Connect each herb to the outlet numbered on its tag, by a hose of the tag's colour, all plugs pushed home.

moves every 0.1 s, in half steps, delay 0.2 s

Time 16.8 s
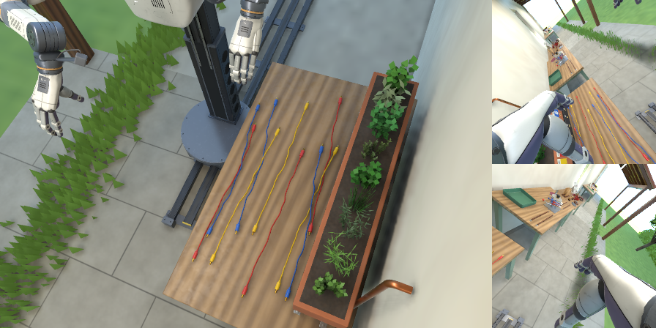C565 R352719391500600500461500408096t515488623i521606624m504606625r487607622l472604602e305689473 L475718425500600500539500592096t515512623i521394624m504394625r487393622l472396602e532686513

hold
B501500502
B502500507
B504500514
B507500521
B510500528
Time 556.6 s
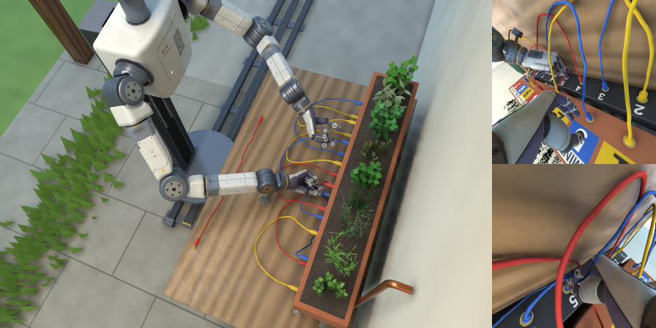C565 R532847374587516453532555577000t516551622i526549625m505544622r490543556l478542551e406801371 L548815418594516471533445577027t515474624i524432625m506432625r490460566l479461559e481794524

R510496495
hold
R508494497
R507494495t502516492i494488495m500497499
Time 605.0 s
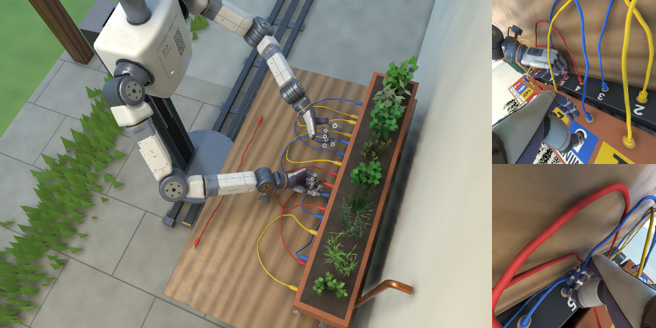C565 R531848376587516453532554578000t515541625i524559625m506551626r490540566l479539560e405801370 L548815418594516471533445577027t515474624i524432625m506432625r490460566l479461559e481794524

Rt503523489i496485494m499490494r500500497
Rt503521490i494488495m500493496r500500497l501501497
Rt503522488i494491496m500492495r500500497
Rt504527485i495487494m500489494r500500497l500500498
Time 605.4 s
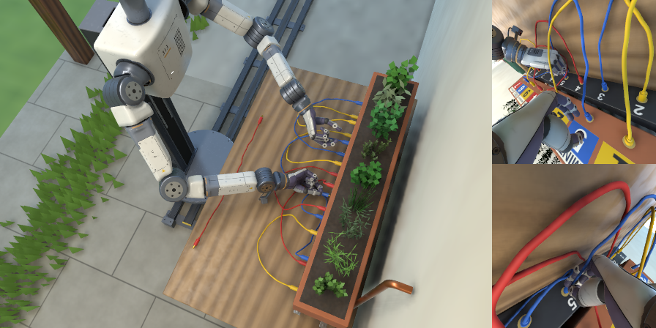C565 R531848375587516453532554578000t516547622i526550624m505547622r490540563l479539557e405801370 L548816418594516471533445577027t515474624i524432625m506432625r490460566l479461559e481794524

R500498506t504531481i495484492m498486491r500500497l500500498
R500498506500500500500t506535477i495481490m498484490l500500498
Rt507538472i495478488m499482488r500501497l500501498
R500500503t507540469i493477487m498482487l500501498
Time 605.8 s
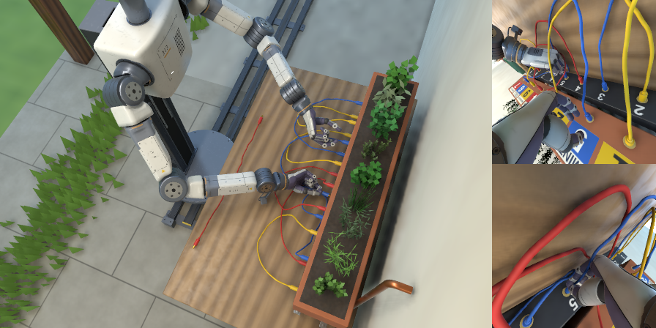C565 R531848375587516453532554577000t515548622i524552624m505547623r490540559l479540554e405801370 L548816418594516471533445577027t515474624i524432625m506432625r490460566l479461559e481794524

Rt507541469
Rt507539472i493479489m498484489r499501499l500501499
R497500500t505533479i494482491m499487492r499501499l500501499
R496498499t504527485i495485493m499490494r500501498l500501498
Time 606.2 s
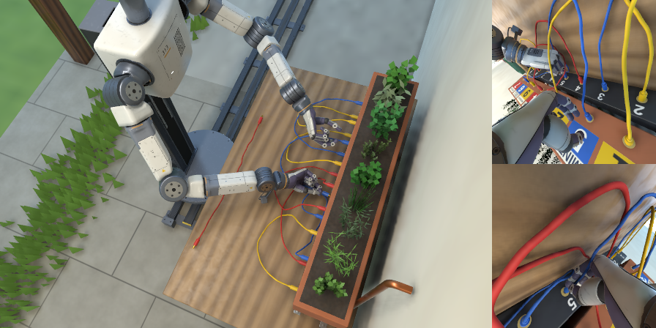C565 R531848375587516452533554577000t516549622i524551624m505545622r490541557l478541552e405802370 L548816418594516471533445577027t515474624i524432625m506432625r490460566l479461559e481794524

R494498495t502520490i496489495m499493496r500501498
R493498496t501512495i497492497m500497499
R490496496t500506498i497495499m500499500r500502500
R487498499t500505498i498495499
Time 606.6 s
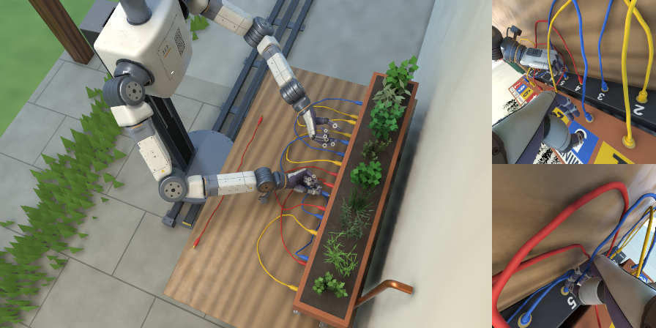C565 R531848375587516453533554577000t517549622i525551625m506545622r490542555l478542550e404801369 L548816418594516471533445577027t515474624i524432625m506432625r490460566l479461559e481794524

R487500499t500501499i499498499m500502501r500500501l500499501
R493498499t499492501i499504500m501509502r500499503l501498505
Rt499486502i500510501m501514503r500497506l501498507
Rt499484502i500511501m501514503r500498510l501498505
